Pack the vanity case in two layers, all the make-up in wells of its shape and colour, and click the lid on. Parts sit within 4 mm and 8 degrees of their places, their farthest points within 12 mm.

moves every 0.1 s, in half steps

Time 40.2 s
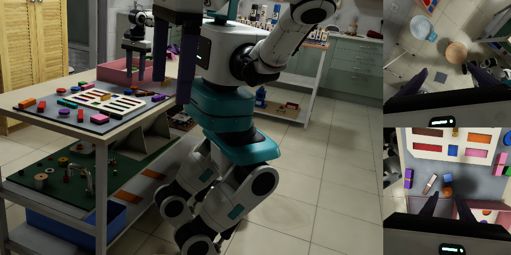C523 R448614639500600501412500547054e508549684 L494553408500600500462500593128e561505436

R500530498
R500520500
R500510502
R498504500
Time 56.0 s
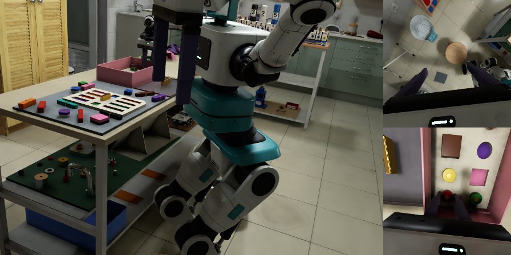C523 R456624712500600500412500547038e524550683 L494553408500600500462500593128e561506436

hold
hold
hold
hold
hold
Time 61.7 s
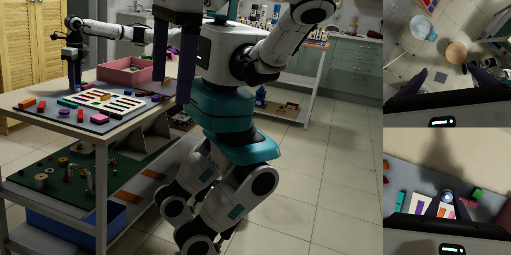C523 R388620614499600500522500597038e450566655 L494553408500600500462500593128e561505436

R515420515500492498500
R526428530500488498500
R539446543500482500500
R554466558500476500500
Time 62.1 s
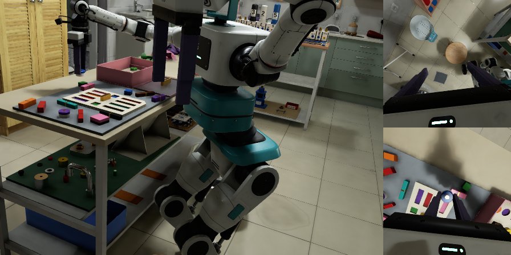C523 R394605620499600500513500599038e453561660 L494553408500600500462500593128e561505436

R563480569500470498500
R568490576498468498500
R572494578498466498500
R572492578500466498500
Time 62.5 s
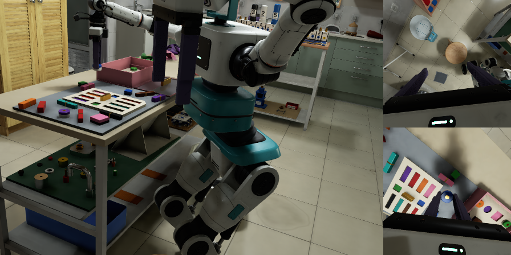C523 R408602637500600500489500599038e470557674 L494553408500600500462500593128e561505436

R570492578500466498500
R570494576500466500500
R568494574500468500500e594474528
R559496565500472498500
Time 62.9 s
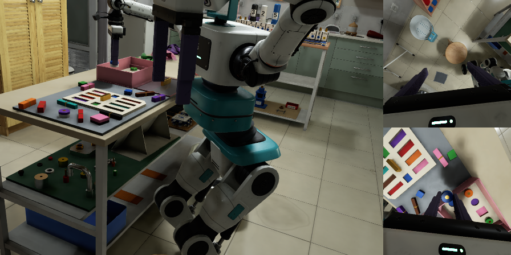C523 R424601653499600500464500593038e492549682 L494553408500600500462500593128e561506436

R550502554500476498500
R541514543500482498500
R531526535500486500500
R524544528502488500500
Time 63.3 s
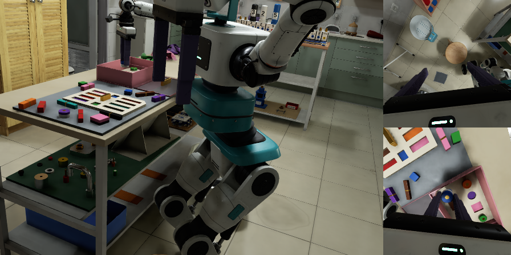C523 R433604663500600500451500587038e505546683 L494553408500600500462500593128e561506436

R517558519502492500500
R509558511500496500500
R504550506e504504500
R502534502e502510502
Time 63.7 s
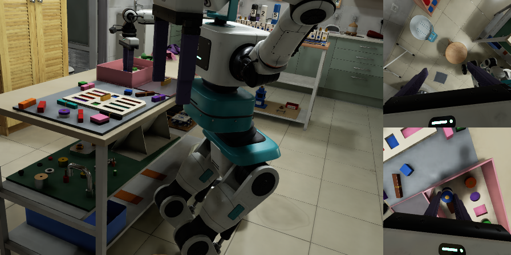C523 R435616666500600500447500585038e508545683 L494553408500600500462500593128e561506436

R500520500500500500500e498502500
R500512500e500498500
R500506500
R500502500
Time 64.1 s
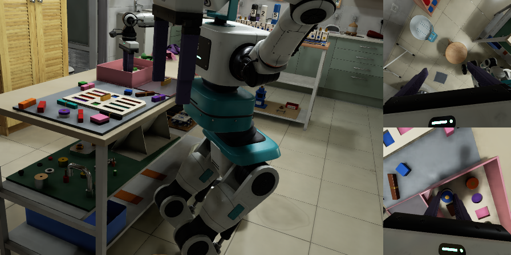C523 R435619666500600500447500585038e508546684 L494552408500600500462500593128e561505436

R500502500
hold
hold
R500506500
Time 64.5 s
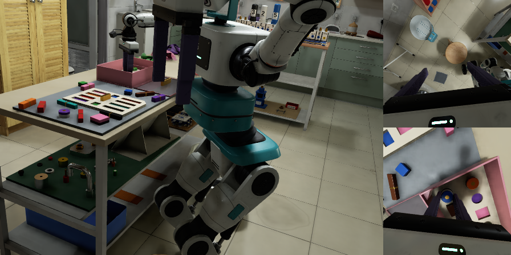C523 R435619666500600500447500585038e508546684 L494553408500600500462500593128e561505436

R502512500
R502516500
R500516500
R500514500
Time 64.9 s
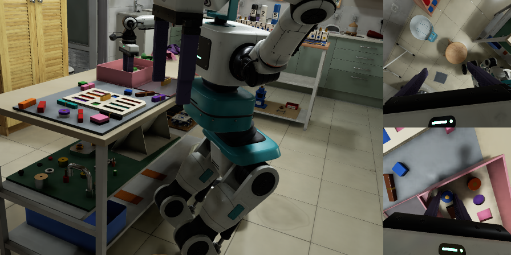C523 R435623666500600500447500585038e508546684 L494553408500600500462500593128e561505436

R500510500500500500510
R500504500500500500507
hold
hold
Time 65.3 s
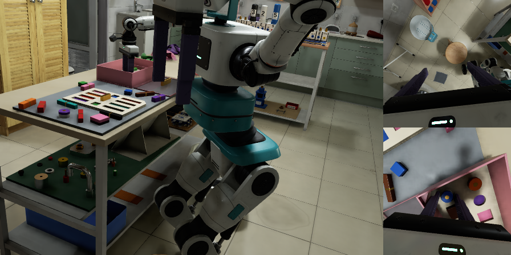C523 R436624666500600500447500585045e508546684 L494553408500600500462500593128e561505436

hold
hold
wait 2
R500478500
R500452498
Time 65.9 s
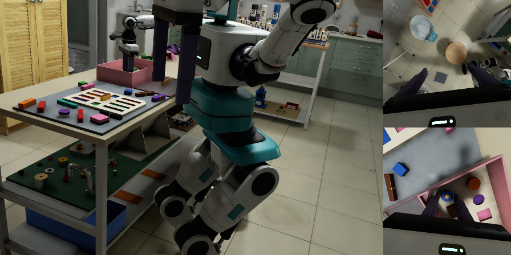C523 R435620666500600500447500585045e508546684 L494553408500600500462500593128e561505436

R499428492
R495418484500500500508e494508502
R491432467
R486454453
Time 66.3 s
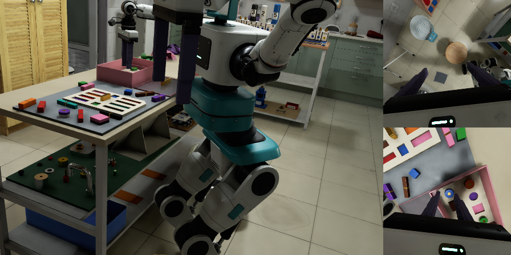C523 R434605661500600500447500585052e506546684 L494553408500600500462500593128e561505436

R479480434
R473498416
R470506403
R470508397
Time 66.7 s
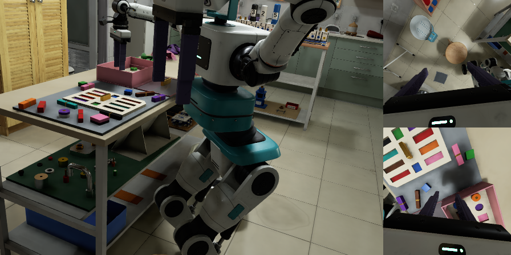C523 R428604642500600500447500585053e493549682 L494553408500600500462500593128e561505436

R468508395
R466506395
R468506395
R468508395
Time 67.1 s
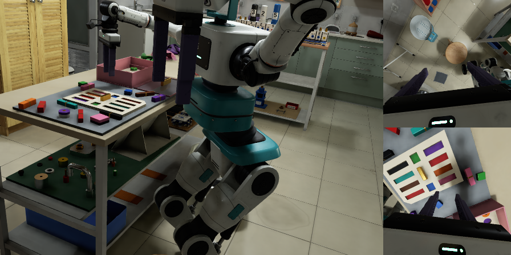C523 R421606619500600500447500585053e472556675 L494553408500600500462500593128e561505436

R468508395
R468506395
R468506395
R468508393e430506424
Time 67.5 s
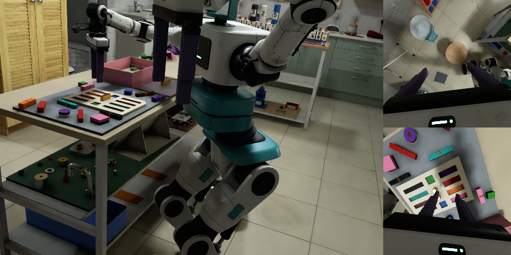C523 R414607596501600500447500585053e453563659 L494553408500600500462500593128e561505436

R468508393e438490423
R466506395e444482419
R466506395e449486412
R468508397e457496410
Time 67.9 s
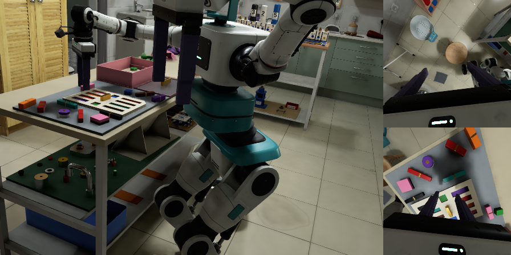C523 R407609573501600501447500585053e440560640 L494553408500600500462500593128e561506436

R468508395
R468508397
R473512410
R476518424
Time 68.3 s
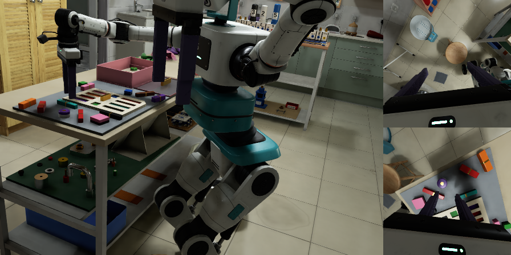C523 R401611552501600500447500585053e433560619 L494553408500600500462500593128e561505436

R482524444
R489528465
R493526485
R498520496
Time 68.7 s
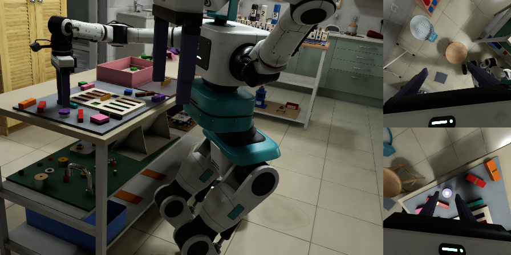C523 R399616545501600500447500585053e432561611 L494553408500600500462500593128e561505436

R500512500
R500506500
R500504500
hold
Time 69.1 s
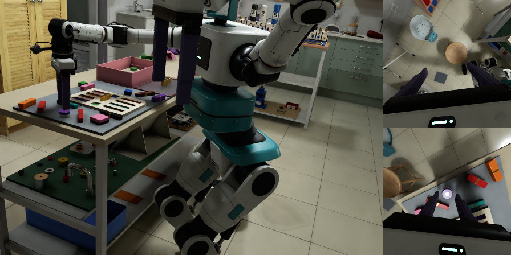C523 R399618545500600500447500585053e432562611 L494553408500600500462500593128e561506436

hold
hold
R500518500
R500534500
R500536502
